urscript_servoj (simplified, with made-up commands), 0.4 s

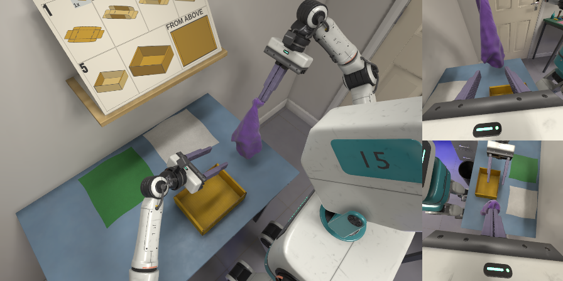R joints 111 49 -66 86 -57 108 -31, 432 -200 370, 3 47 -88, 100 -8 0, 1. L joints 66 43 -58 101 -59 61 -50, 450 -2 200, -8 -90 -43, -100 9 0, 71. Torso joints 291. Base. Camera 183 332 969, 36 -41 -84, -73 -69 2
right: servoj([1.9346, 0.8606, -1.1442, 1.4958, -0.9991, 1.8812, -0.5493])
right: rq_move(252)
left: servoj([1.1457, 0.7483, -1.0131, 1.7556, -1.0225, 1.0610, -0.8755])
left: rq_move(114)
set_torso([0.291])
set_base([0.000, 0.000, 0.0000])

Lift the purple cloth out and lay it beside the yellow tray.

right: servoj([1.9343, 0.8606, -1.1439, 1.4955, -0.9990, 1.8815, -0.5502])
right: rq_move(253)
